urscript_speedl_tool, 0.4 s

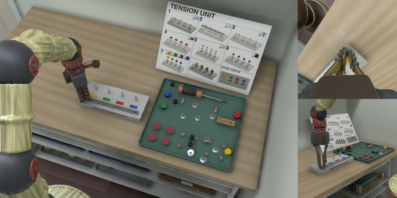R -294 1097 769, 0 100 0, -43 0 90, 8. Camera 1153, -2 83 56, 100 3 0

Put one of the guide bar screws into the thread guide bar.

speedl(in_tool([-0.009, 0.011, 0.001, 0.00, 0.01, 2.15]), a=5)
rq_move(245)
